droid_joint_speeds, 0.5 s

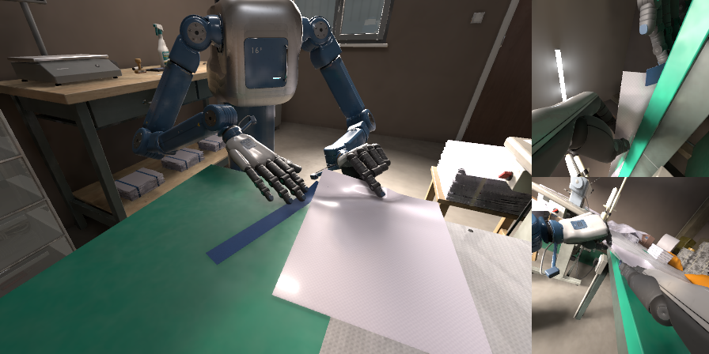R joints 5 33 -24 132 24 -67 22, 586 -127 652, 17 19 -97, 90 37 24, 42, tips 79 147 106, 38 203 138, 8 218 144, -25 205 138, -57 175 121. L joints 16 33 -49 109 -77 -43 83, 763 117 711, 94 7 -33, -33 33 -88, 0, tips 22 -56 177, 24 -74 179, 9 -64 89, -14 -60 80, -31 -59 72. Torso joints 188. Camera 1183 -333 1062, -83 27 -49, 31 95 0

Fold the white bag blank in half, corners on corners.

[0.00, 0.00, 0.00, 0.00, 0.00, 0.00, 0.00, 0.72, 0.000, 0.000, 0.000, 0.000, 0.000, 0.000, -0.003, -0.002, 0.001, 0.000, 0.000, 0.000, 0.000, 0.000, 0.000, 0.05, 0.23, 0.04, 0.02, -0.03, 0.18, 0.29, 1.00, 0.000, 0.000, 0.000, 0.000, 0.000, 0.000, 0.000, 0.000, 0.000, 0.001, -0.003, -0.002, 0.000, 0.000, 0.000, -0.001]
